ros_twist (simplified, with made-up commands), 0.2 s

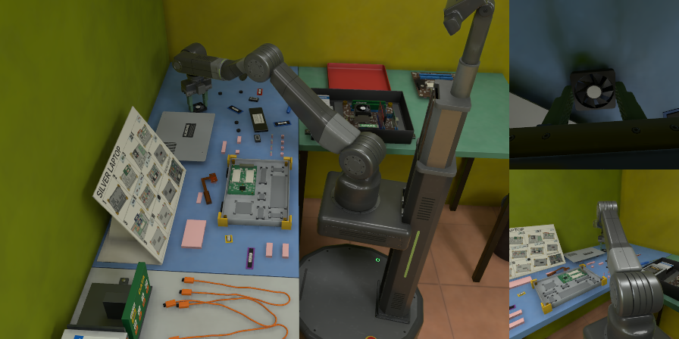R 722 -310 20, 0 0 -100, -68 -74 0, 53. Base. Camera 95 1314 1151, 18 -74 -65, -97 -24 0

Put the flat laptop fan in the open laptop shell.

twist: {linear: {x: -0.034, y: 0.053, z: 0.114}, angular: {x: 0.01, y: 0.01, z: -0.09}}
gripper: {position: 0.043}
cmd_vel: {linear: {x: 0.000, y: 0.000}, angular: {z: 0.00}}
